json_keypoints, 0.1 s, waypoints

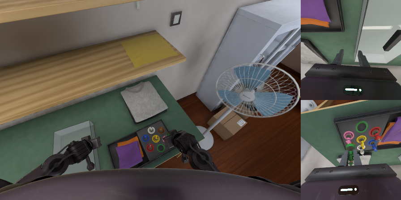R 354 -106 139, 43 18 -89, -39 92 0, 15. L 323 317 137, 44 16 -88, -34 94 0, 45. Base. Head 0 54. Camera 124 1 821, 58 0 -81, 0 -100 0
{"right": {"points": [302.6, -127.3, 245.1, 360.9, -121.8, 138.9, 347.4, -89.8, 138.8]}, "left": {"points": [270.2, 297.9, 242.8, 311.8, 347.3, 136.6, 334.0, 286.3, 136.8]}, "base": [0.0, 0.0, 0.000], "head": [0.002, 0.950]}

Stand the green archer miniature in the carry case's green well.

{"right": {"points": [274.9, -99.6, 235.5, 327.8, -78.6, 129.3, 317.1, -61.2, 129.4]}, "left": {"points": [270.6, 297.6, 242.6, 312.3, 347.3, 136.6, 334.4, 286.2, 136.5]}, "base": [-0.7, -0.3, 0.000], "head": [0.004, 0.951]}
